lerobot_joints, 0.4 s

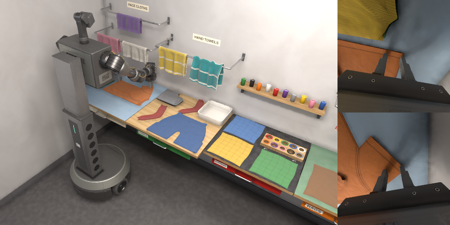R joints 45 -9 -10 39 -16 -85 -61, 646 -106 800, 0 0 -100, 100 0 0, 32. L joints 23 -2 -7 79 4 -103 93, 556 210 800, 0 0 -100, 100 0 0, 32. Torso joints 821. Base. Camera -1060 -1466 2112, 67 45 -60, 58 -82 3
{"right_j1.pos": 45.3, "right_j2.pos": -8.8, "right_j3.pos": -10.4, "right_j4.pos": 39.4, "right_j5.pos": -16.1, "right_j6.pos": -85.3, "right_j7.pos": -60.6, "right_grip.pos": 29, "left_j1.pos": 23.4, "left_j2.pos": -2.1, "left_j3.pos": -6.6, "left_j4.pos": 79.2, "left_j5.pos": 4.0, "left_j6.pos": -102.8, "left_j7.pos": 93.0, "left_grip.pos": 29, "t1.pos": 820.5, "forward.pos": 0.0, "left.pos": 0.0, "turn_left.pos": 0.0}

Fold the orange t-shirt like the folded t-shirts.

{"right_j1.pos": 45.9, "right_j2.pos": -8.7, "right_j3.pos": -10.9, "right_j4.pos": 36.6, "right_j5.pos": -15.5, "right_j6.pos": -82.9, "right_j7.pos": -61.0, "right_grip.pos": 29, "left_j1.pos": 23.5, "left_j2.pos": -2.2, "left_j3.pos": -6.5, "left_j4.pos": 77.4, "left_j5.pos": 4.1, "left_j6.pos": -101.1, "left_j7.pos": 92.8, "left_grip.pos": 29, "t1.pos": 820.4, "forward.pos": -0.2, "left.pos": 0.0, "turn_left.pos": 0.0}
